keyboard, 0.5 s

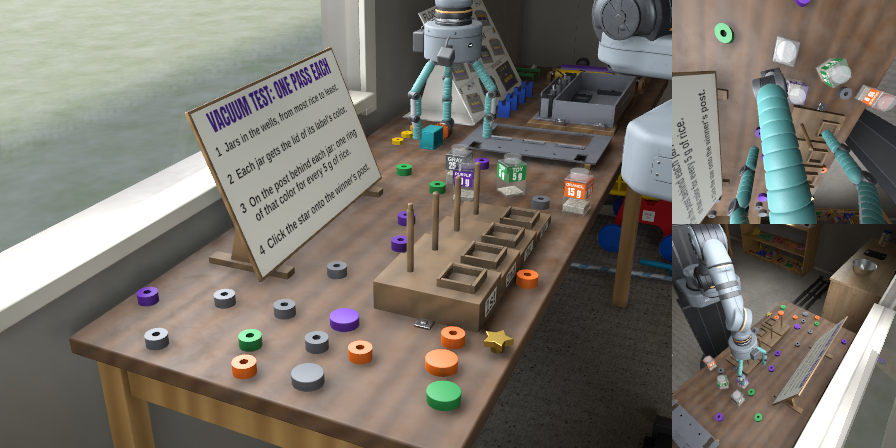R 194 451 1380, 0 100 0, 89 0 46, 128. Base. Camera 590, -2 42 91, 100 4 0

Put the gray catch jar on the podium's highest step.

> d27 f27 w84 e7 x44
